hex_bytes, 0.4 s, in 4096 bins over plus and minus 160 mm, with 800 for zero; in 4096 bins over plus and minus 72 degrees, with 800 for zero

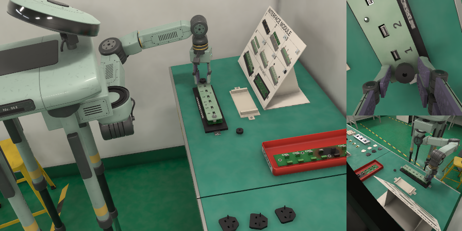R 33 866 1421, 0 100 0, -95 0 30, 38. Base. Camera 939, -7 59 80, 99 11 0

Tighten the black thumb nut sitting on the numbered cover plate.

7F67FA7FE7FA7FD249AF0800800800
